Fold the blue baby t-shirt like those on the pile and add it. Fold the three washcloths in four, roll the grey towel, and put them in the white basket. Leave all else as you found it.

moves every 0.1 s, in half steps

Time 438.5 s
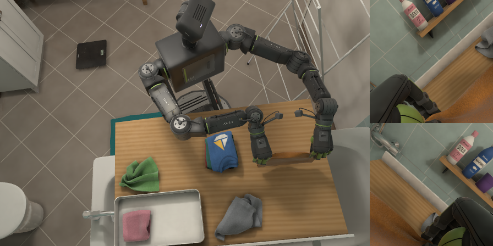C567 R547810326505597475523475406001t514535625i522552626m501550626r487546622l472549609e461774355 L599809330497597474509526596002t515464625i521448626m505448627r487453621l472451609e594792437

R498494478 L499496481
L497496496
hold
hold
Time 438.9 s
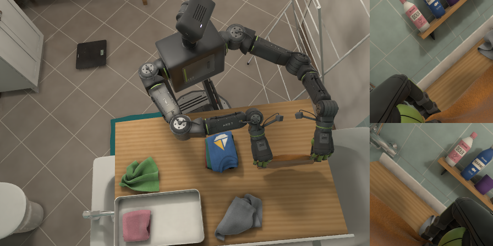C567 R547810324506596474523474406001t514535625i522552626m501550626r487546622l472549609e461774354 L599808329498596473509527596002t515464625i521448626m505448627r487453621l472451609e593792435

R497498501 L497498501
hold
hold
hold
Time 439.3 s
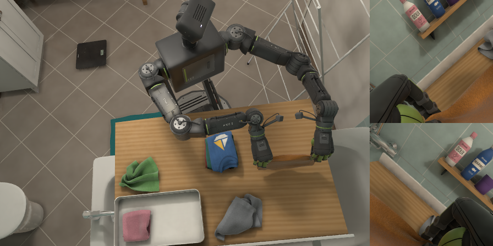C567 R547810324506596474523474406001t514535625i522552626m501550626r487546622l472549609e461774354 L599808329498596473509527596002t515464625i521448626m505448627r487453621l472451609e593793435

hold
hold
hold
hold
